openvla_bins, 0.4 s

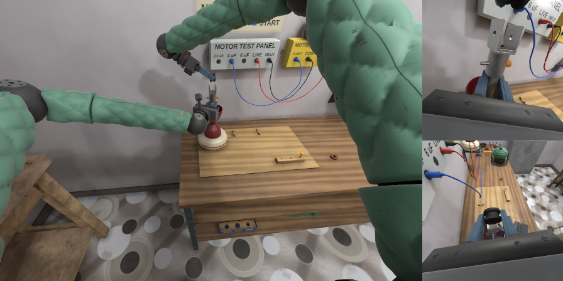R 0 -281 710, 82 44 36, 12 48 -87, 35. L 9 -184 799, 33 -57 75, 94 22 -25, 21. Base. Head -6 41. Camera 666, 0 -74 -67

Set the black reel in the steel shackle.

130 128 128 128 128 128 0 128 128 128 128 128 128 25 128 128 128 128 128
